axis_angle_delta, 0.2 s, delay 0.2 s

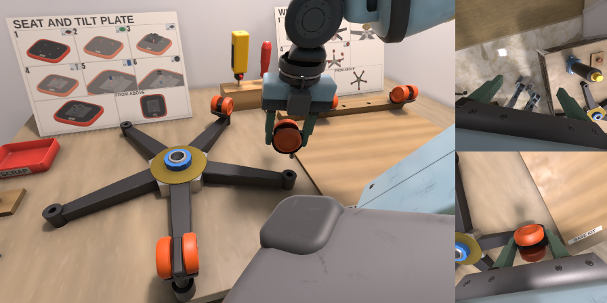R 327 -409 105, 0 -1 -100, -84 -54 1, 57. L 502 265 275, 0 0 -100, 44 -90 1, 110. Base. Head -52 40. Camera 206 -67 363, 47 -60 -65, -79 -62 0

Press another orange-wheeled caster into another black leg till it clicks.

right position: -0.2 0.7 -0.3; rotation: 0.28 -0.02 -0.96 2.5; gripper: 4.7
left position: 0.0 0.0 0.0
